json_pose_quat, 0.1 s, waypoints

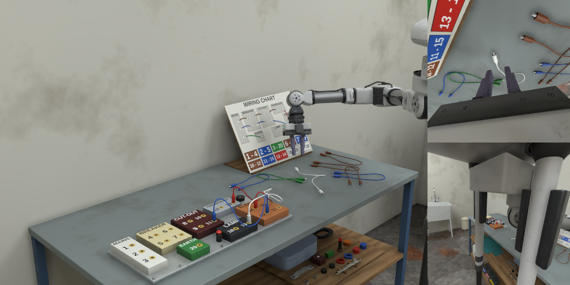R 737 87 78, -28 21 -94, -58 -82 -1, 26. Base. Camera -545 1742 772, 70 -65 -30, -68 -73 -2
{"arm": {"position": [0.737, 0.087, 0.078], "rotation": [0.059, -0.938, 0.298, 0.166], "gripper": 0.026}, "base": [0.000, 0.000, 0.000]}

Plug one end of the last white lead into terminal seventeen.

{"arm": {"position": [0.735, 0.089, 0.087], "rotation": [0.059, -0.937, 0.302, 0.166]}}
